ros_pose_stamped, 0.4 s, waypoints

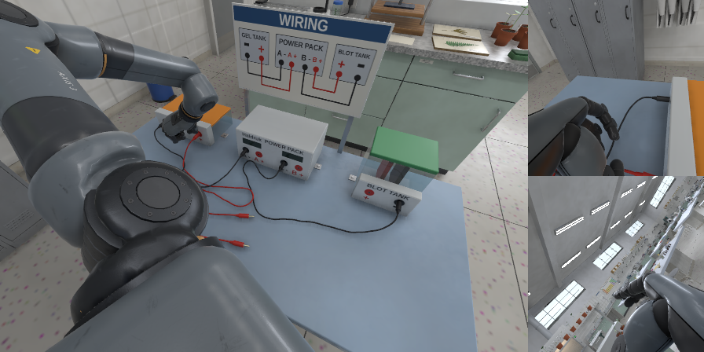R 510 -43 569, 71 69 12, 68 -72 12, 96, tips 17 -13 122, 29 106 123, 6 107 125, -18 107 121. L 299 691 89, 26 31 -91, 88 -46 10, 12, tips 16 -26 107, 26 -67 109, 6 -44 73, -13 -41 64. Base. Head 49 49. Camera 101 59 566, 43 50 -75, 75 -66 0
right_pose: {position: {x: 0.5096, y: -0.0434, z: 0.5692}, orientation: {x: -0.597, y: -0.286, z: -0.711, w: 0.237}}
right_gripper: {position: 0.0960}
right_thumb: {thumb_x: 0.0168, thumb_y: -0.0127, thumb_z: 0.1219}
right_index: {index_x: 0.0291, index_y: 0.1060, index_z: 0.1235}
right_middle: {middle_x: 0.0056, middle_y: 0.1070, middle_z: 0.1246}
right_ring: {ring_x: -0.0180, ring_y: 0.1068, ring_z: 0.1211}
left_pose: {position: {x: 0.2989, y: 0.6910, z: 0.0892}, orientation: {x: -0.831, y: -0.515, z: -0.200, w: 0.065}}
left_gripper: {position: 0.0124}
left_thumb: {thumb_x: 0.0162, thumb_y: -0.0263, thumb_z: 0.1073}
left_index: {index_x: 0.0258, index_y: -0.0668, index_z: 0.1089}
left_middle: {middle_x: 0.0056, middle_y: -0.0436, middle_z: 0.0731}
left_ring: {ring_x: -0.0132, ring_y: -0.0412, ring_z: 0.0638}
base: {forward: 0.0000, left: 0.0000, turn_left: 0.000}
head: {pan: 0.853, tilt: 0.849}

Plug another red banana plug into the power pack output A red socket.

right_pose: {position: {x: 0.5100, y: -0.0439, z: 0.5688}, orientation: {x: -0.597, y: -0.286, z: -0.711, w: 0.237}}
left_pose: {position: {x: 0.2393, y: 0.6801, z: 0.1092}, orientation: {x: -0.702, y: -0.683, z: -0.174, w: 0.104}}
left_gripper: {position: 0.0128}
left_thumb: {thumb_x: 0.0174, thumb_y: -0.0259, thumb_z: 0.1080}
left_index: {index_x: 0.0256, index_y: -0.0665, index_z: 0.1089}
left_middle: {middle_x: 0.0056, middle_y: -0.0438, middle_z: 0.0744}
left_ring: {ring_x: -0.0133, ring_y: -0.0404, ring_z: 0.0669}
head: {pan: 0.850, tilt: 0.849}
